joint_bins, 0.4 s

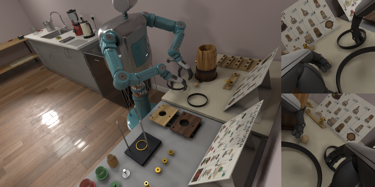R joints 57 39 -82 108 24 -58 73, 474 -97 828, -3 18 -98, 99 17 0, 68, tips 7 3 123, 24 85 125, 7 86 125. L joints 70 29 -100 106 22 -65 99, 463 44 827, -1 -18 -98, -100 4 1, 64, tips 16 -8 124, 24 -86 125, 7 -86 125. Torso joints 327. Base. Camera 899 -987 1575, -54 60 -60, 82 53 -21

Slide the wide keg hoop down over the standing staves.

127 126 128 126 127 129 129 143 133 131 127 128 129 128 128 128 128 127 126 129 125 127 129 129 126 128 128 128 128 128 128 128 128 128 128 128 128 128
